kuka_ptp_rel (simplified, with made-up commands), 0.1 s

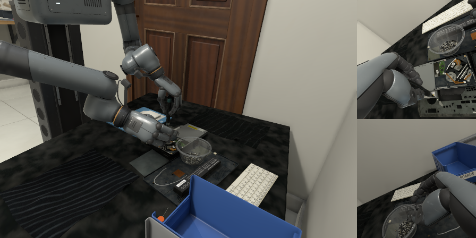R joints 37 47 -74 100 152 33 -17, 546 -8 635, 30 81 -50, 94 -34 1, 9, tips 17 29 123, 25 64 125, 6 44 75, -13 40 67. L joints -9 23 -44 115 -24 -83 70, 414 150 617, -5 3 -100, -91 -42 3, 8, tips 16 -34 123, 24 -58 124, 6 -58 124, -14 -43 56. Torso joints 527. Base. Camera 883 -468 960, -50 74 -44, 81 59 7

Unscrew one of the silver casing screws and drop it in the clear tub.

R: PTP_REL {A1 -0.03, A2 0.01, A3 0.00, A4 0.07, A5 -0.04, A6 0.07, A7 -0.02}
R: GRIP(8.3)
L: PTP_REL {A1 0.77, A2 6.06, A3 0.30, A4 2.18, A5 8.17, A6 7.13, A7 -9.27}
L: GRIP(0.0)
